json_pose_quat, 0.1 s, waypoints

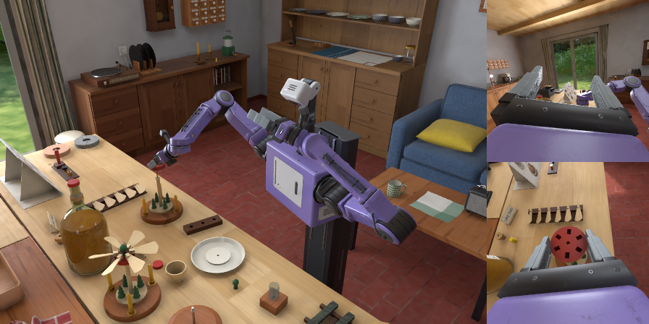R 531 -419 1008, 29 -71 -64, -92 -38 0, 66. L 330 95 1369, 47 -81 34, -78 -57 -27, 94. Base. Camera 985 1156 1852, -43 -77 -47, -87 50 -1
{"right": {"position": [0.531, -0.419, 1.008], "rotation": [0.235, 0.753, -0.504, 0.351], "gripper": 0.066}, "left": {"position": [0.330, 0.095, 1.369], "rotation": [0.301, 0.451, -0.356, 0.761], "gripper": 0.094}, "base": [0.000, 0.000, 0.000]}

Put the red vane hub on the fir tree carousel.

{"right": {"position": [0.534, -0.427, 0.992], "rotation": [0.235, 0.756, -0.500, 0.352], "gripper": 0.061}, "left": {"position": [0.330, 0.096, 1.369], "rotation": [0.300, 0.450, -0.356, 0.762]}}
